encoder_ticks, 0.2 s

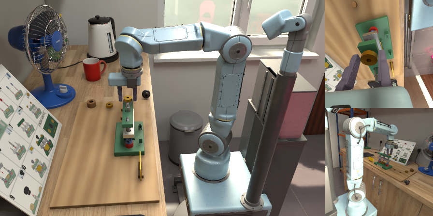R joints 32 -7 33 101 -28 103 -120, 382 35 155, 0 0 -100, -100 2 0, 37. Torso joints 328. Base. Camera 358 889 664, -8 -84 -54, -100 8 1
2414,1967,2429,3193,1729,3215,685,37,328,0,0,2048

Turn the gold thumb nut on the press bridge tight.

2378,1975,2391,3190,1719,3216,414,37,328,0,0,2048
